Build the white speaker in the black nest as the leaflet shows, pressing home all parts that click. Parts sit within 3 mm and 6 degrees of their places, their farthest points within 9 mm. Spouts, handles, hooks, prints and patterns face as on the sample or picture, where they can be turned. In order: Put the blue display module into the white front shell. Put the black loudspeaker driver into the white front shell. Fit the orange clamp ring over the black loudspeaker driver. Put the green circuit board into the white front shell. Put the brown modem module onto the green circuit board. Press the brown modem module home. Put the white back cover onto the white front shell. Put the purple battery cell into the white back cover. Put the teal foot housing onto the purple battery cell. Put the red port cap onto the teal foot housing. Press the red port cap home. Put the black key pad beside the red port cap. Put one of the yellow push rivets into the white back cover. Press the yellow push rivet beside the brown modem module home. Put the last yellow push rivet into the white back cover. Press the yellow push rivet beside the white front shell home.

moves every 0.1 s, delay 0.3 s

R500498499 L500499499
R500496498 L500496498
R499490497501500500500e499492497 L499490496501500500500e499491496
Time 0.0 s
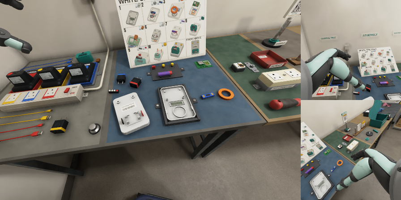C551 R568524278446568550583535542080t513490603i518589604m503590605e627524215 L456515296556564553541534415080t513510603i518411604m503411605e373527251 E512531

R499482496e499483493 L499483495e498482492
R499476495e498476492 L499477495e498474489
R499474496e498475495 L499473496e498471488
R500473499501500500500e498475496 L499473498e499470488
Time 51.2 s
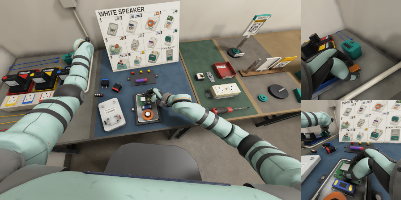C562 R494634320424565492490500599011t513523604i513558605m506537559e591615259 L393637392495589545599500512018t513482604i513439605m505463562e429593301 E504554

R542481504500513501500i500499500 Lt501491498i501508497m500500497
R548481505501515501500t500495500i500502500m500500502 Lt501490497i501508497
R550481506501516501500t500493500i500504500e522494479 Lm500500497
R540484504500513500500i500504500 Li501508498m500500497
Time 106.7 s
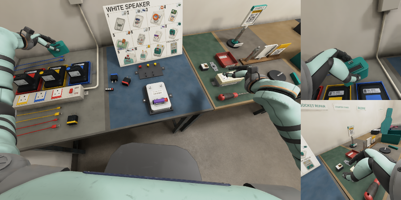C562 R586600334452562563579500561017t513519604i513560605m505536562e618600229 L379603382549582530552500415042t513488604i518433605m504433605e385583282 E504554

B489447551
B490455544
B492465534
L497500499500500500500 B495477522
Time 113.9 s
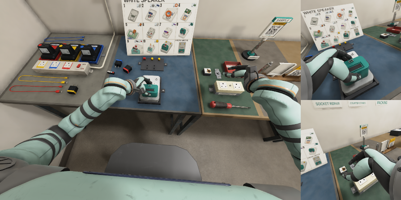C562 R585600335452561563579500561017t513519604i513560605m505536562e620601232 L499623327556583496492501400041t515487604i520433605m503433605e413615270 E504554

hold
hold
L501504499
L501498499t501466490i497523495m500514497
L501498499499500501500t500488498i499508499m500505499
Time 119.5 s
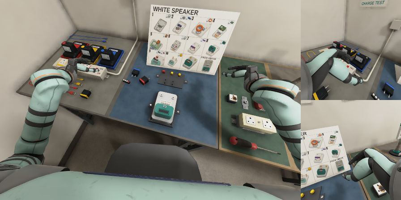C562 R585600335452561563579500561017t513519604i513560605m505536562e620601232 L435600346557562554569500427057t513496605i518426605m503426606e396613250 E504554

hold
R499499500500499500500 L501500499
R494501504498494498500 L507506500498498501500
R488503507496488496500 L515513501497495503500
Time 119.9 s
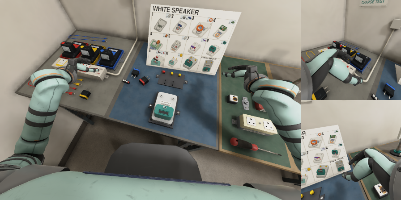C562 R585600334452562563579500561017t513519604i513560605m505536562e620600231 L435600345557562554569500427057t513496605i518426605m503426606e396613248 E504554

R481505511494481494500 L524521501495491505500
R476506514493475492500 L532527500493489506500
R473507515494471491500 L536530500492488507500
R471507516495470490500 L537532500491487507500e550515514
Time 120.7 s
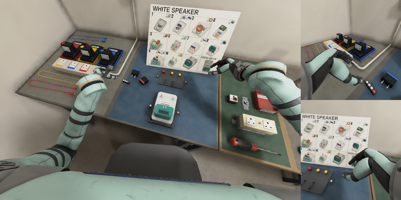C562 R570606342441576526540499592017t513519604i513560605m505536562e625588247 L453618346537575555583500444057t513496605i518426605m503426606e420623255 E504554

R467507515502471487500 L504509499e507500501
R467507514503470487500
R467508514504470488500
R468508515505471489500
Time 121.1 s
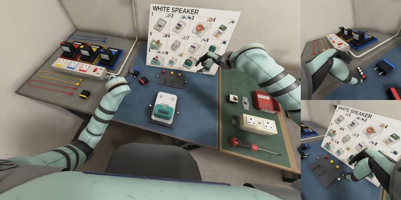C562 R557610349451587498496500600017t513519604i513560605m505536562e619584264 L462629346526582552589500455057t513496605i518426605m503426606e432625257 E504554

R468508514506471489500
R468507513508471489500
R468508513509471491500
R469508513510471492500
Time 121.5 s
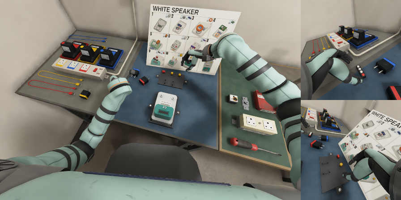C562 R544615355472595485453500588017t513519604i513560605m505536562e606583280 L463630346526582552589500455057t513496605i518426605m503426606e433625257 E504554

R470508512511472493500
R472510511511474494500
R479511508508481496500
R487509504506488498500
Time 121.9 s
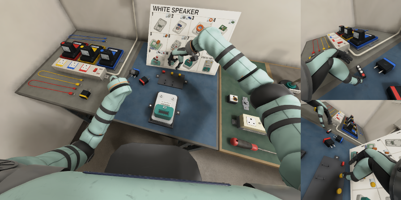C562 R530619362492599489419500558017t513519604i513560605m505536562e590582292 L463630346526582552589500455057t513496605i518426605m503426606e433626257 E504554

R495505501503494499500
hold
R500498499501500500500
hold
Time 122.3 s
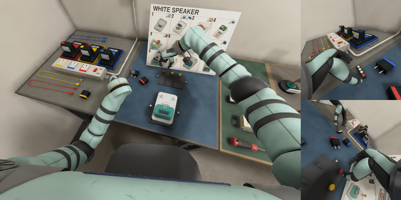C562 R521624366500600499405500531017t513519604i513560605m505536562e577582296 L463630346526582552589500455057t513496605i518426605m503426606e433625257 E504554

R500500499
R500509499500499500500
R500517498
R500519498
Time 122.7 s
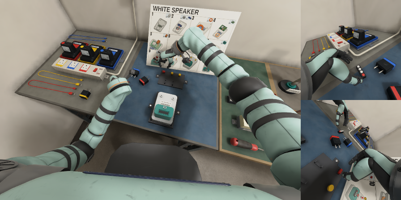C562 R521625366500600500405500530017t513519604i513560605m505536562e576582297 L463630346526582552589500455057t513496605i518426605m503426606e433626257 E504554

R501517499
R500509499
R500502498
hold
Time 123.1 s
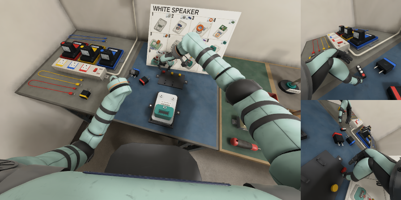C562 R521632366500600500404500529017t513519604i513560605m505536562e574584296 L463630346526582552589500455057t513496605i518426605m503426606e433626257 E504554

Rt500502500i500497500
Rt500504500i500495500
R500498499i500495500
Rt500504500i500495500
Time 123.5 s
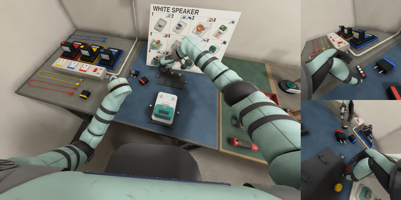C562 R521634366500600500404500529017t513519604i513560605m505536562e574585296 L463630346526582552589500455057t513496605i518426605m503426606e433626257 E504554

Ri500495500
Rt500503501i500495500
Rt500503501i501494500
Rt500504500i501495500
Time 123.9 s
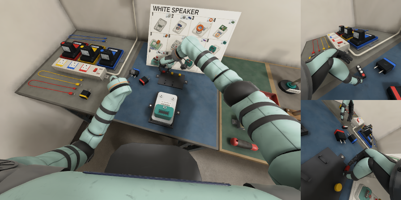C562 R521634366500600500404500529010t513523604i513555605m505536562e574585296 L463630346526582552589500455057t513496605i518426605m503426606e433626257 E504554

Rt500503499i500497499
Rt501506498i501493498m500500498
R500497499t501507498i501493497m500500497
R500491499t500508498i501492498
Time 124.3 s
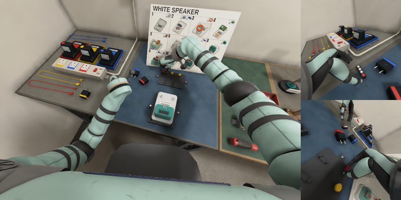C562 R521634366500600500404500529006t513525605i513551606m505536562e574585296 L463630346526582552589500455057t513496605i518426605m503426606e433626257 E504554

R500484499m500500497
R500481498i501492498
R500482498t501508498m500500497
R501489499
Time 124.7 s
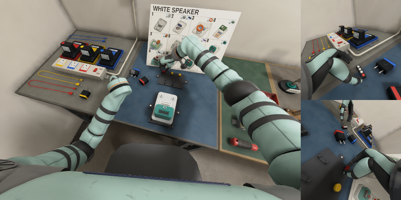C562 R521633366500600500404500529005t513526605i513550605m505537560e574585296 L463630346526582552589500455057t513496605i518426605m503426606e433625257 E504554

hold
Rm500500498
hold
hold
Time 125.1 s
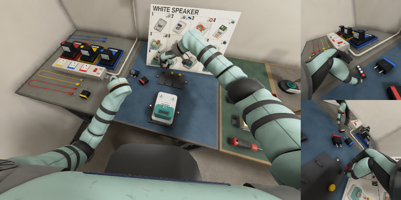C562 R521627366500600500404500529005t513526605i513550606m506537557e576583297 L463630346526582552589500455057t513496605i518426605m503426606e433626257 E504554

hold
R499495488
R498492476
R498489463
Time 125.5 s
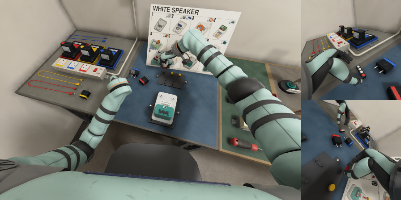C562 R521627366500600500404500529005t513526605i513550606m506537555e576583297 L463630346526582552589500455057t513496605i518426605m503426606e433626257 E504554

R498486451500501500500
R498485446
R497485445499501500500
R496485445e524504484
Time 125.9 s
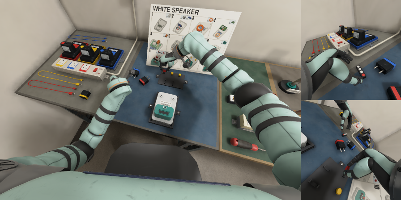C562 R520624357500600501404500529005t513526605i513550606m506537555e584586292 L463630346526582552589500455057t513496605i518426605m503426606e433625257 E504554

R496485445498501501500e520503485
R496485446e519499487
R496484445499501500500e516496489
R497486446e513497491
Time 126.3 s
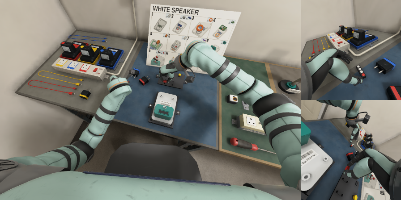C562 R519618334501600502405500531005t513526605i513550606m506537555e597588284 L463629346526582552589500455057t513496605i518426605m503426606e433626257 E504554

R497490451499501500500e510499493
R497500465e505504493
R498508481
R499508491
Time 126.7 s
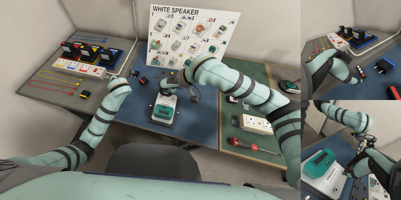C562 R517612311500600502406499533005t513526605i513550606m506537555e605587279 L463630346526582552589500455057t513496605i518426605m503426606e433626257 E504554

R500502497499500500500
R500499499
hold
hold
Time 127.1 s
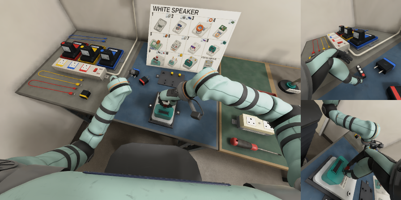C562 R516614301500600501406500534005t513526605i513550606m506537555e606590276 L463630346526582552589500455057t513496605i518426605m503426606e433626257 E504554

hold
hold
R499499500
hold
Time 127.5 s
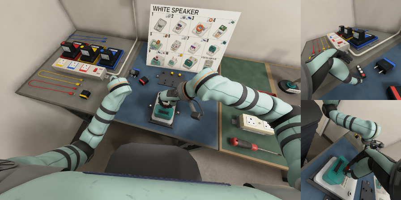C562 R516614301500600500406500534005t513526605i513550606m506537555e606590276 L463630346526582552589500455057t513496605i518426605m503426606e433625257 E504554

hold
hold
R499499499
R499501499
